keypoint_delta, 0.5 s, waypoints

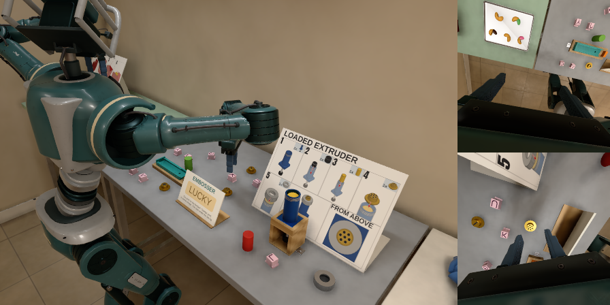R 18 603 985, 0 100 0, -27 0 -96, 44. L -517 365 1284, 0 100 0, 71 0 -71, 110. Base. Camera 1546, 1 49 87, 100 -1 0

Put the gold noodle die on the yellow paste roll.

R483591523498500500502500499 L500500500
